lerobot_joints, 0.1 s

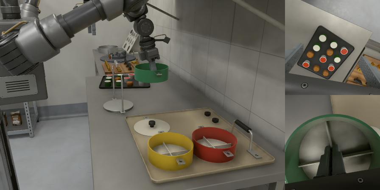R joints 119 11 -113 94 -70 13 -2, 583 -108 199, 24 -3 -97, -10 -99 1, 3. L joints -15 141 22 108 -69 45 134, 426 436 336, 0 0 -100, 0 100 0, 110. Torso joints 727. Base. Camera 133 -1055 484, 36 87 -35, 92 -38 0
{"right_j1.pos": 119.1, "right_j2.pos": 11.2, "right_j3.pos": -113.3, "right_j4.pos": 94.4, "right_j5.pos": -70.5, "right_j6.pos": 13.0, "right_j7.pos": -2.0, "right_grip.pos": 2, "left_j1.pos": -15.1, "left_j2.pos": 140.8, "left_j3.pos": 21.8, "left_j4.pos": 108.4, "left_j5.pos": -69.3, "left_j6.pos": 44.9, "left_j7.pos": 134.1, "left_grip.pos": 100, "t1.pos": 727.1, "forward.pos": 0.0, "left.pos": 0.0, "turn_left.pos": 0.0}

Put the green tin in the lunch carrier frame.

{"right_j1.pos": 123.2, "right_j2.pos": 6.6, "right_j3.pos": -111.9, "right_j4.pos": 99.6, "right_j5.pos": -69.2, "right_j6.pos": 16.1, "right_j7.pos": 7.0, "right_grip.pos": 0, "left_j1.pos": -15.0, "left_j2.pos": 140.7, "left_j3.pos": 21.8, "left_j4.pos": 108.6, "left_j5.pos": -69.3, "left_j6.pos": 44.8, "left_j7.pos": 134.2, "left_grip.pos": 100, "t1.pos": 727.6, "forward.pos": 0.1, "left.pos": 0.0, "turn_left.pos": 0.0}
